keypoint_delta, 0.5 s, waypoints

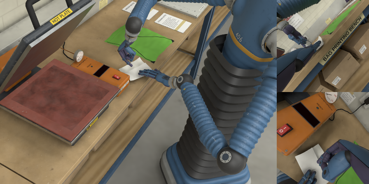R 93 1235 1554, 43 87 -25, -76 49 43, 0, tips 22 47 90, 15 43 143, 7 34 81, -9 31 71. L 245 1344 1491, -25 94 21, 72 33 -61, 31, tips 62 -120 84, 27 -160 111, 4 -172 117, -18 -163 112. Camera 2157, 7 68 73, 99 -11 0

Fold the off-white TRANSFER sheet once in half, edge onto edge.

R489508556511491494512493493t500500500i500500500m500500500r500500500 L500500500496498503503501498i500500500m501501501r500501501
